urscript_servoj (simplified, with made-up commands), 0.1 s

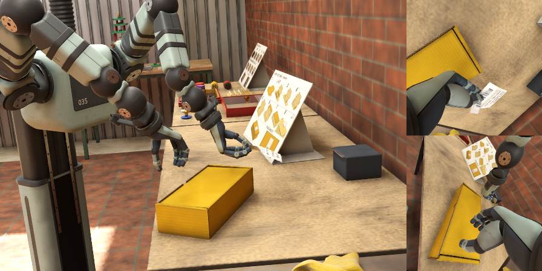R joints 135 22 22 113 -6 -17 -74, 453 -79 164, -1 0 -100, 26 97 0, 40, tips 13 13 104, 17 66 105, 4 66 105, -11 66 102. L joints 133 -11 22 111 34 5 -133, 541 171 148, 84 46 -29, 24 18 96, 0, tips 13 -35 104, 18 -43 106, 3 -44 105, -11 -39 102. Torso joints 742. Base. Camera 1206 -1005 537, -55 80 -25, 83 55 -7
right: servoj([2.3621, 0.3781, 0.3822, 1.9798, -0.0987, -0.2950, -1.2866])
right: rq_move(128)
right: set_thumb([0.013, 0.013, 0.104])
right: set_index([0.017, 0.066, 0.105])
right: set_middle([0.004, 0.066, 0.105])
right: set_ring([-0.011, 0.066, 0.102])
left: servoj([2.3143, -0.1979, 0.3806, 1.9370, 0.6013, 0.0953, -2.3287])
left: rq_move(255)
left: set_thumb([0.013, -0.035, 0.104])
left: set_index([0.018, -0.043, 0.106])
left: set_middle([0.003, -0.044, 0.105])
left: set_ring([-0.011, -0.039, 0.102])
set_torso([0.742])
set_base([0.000, 0.000, 0.0000])

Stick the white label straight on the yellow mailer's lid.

right: servoj([2.2396, 0.2684, 0.4500, 1.7584, -0.1330, -0.4287, -1.3168])
right: set_thumb([0.013, 0.012, 0.104])
right: set_index([0.017, 0.065, 0.105])
right: set_middle([0.004, 0.065, 0.105])
left: servoj([2.2995, -0.2002, 0.5634, 1.9792, 0.7561, 0.1132, -2.2978])
left: set_thumb([0.014, -0.047, 0.099])
left: set_index([0.017, -0.034, 0.102])
left: set_middle([0.004, -0.040, 0.103])
left: set_ring([-0.011, -0.038, 0.102])
